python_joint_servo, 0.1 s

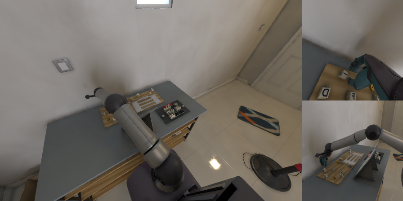R joints -15 67 -6 46 -20 36 41, 804 133 834, 0 0 -100, 97 -24 0, 25, tips 15 27 124, 24 67 126, 6 67 125, -10 41 66, -21 39 59. Torso joints 629. Base. Head -31 44. Camera 14 113 1518, 61 -37 -70, -51 -86 0
arm.servo_j([-0.268, 1.174, -0.106, 0.800, -0.341, 0.621, 0.722])
arm.gripper.move(0.025)
arm.move_thumb(0.015, 0.027, 0.124)
arm.move_index(0.024, 0.067, 0.126)
arm.move_middle(0.006, 0.067, 0.125)
arm.move_ring(-0.010, 0.041, 0.066)
arm.move_little(-0.021, 0.039, 0.059)
torso.move(0.629)
base.move(0.000, 0.000, 0.000)
head.move(-0.537, 0.776)

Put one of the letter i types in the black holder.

arm.servo_j([-0.268, 1.196, -0.108, 0.785, -0.341, 0.615, 0.726])
arm.gripper.move(0.030)
arm.move_thumb(0.015, 0.023, 0.124)
arm.move_index(0.024, 0.071, 0.126)
arm.move_middle(0.006, 0.071, 0.125)
arm.move_ring(-0.010, 0.041, 0.065)
arm.move_little(-0.021, 0.038, 0.059)
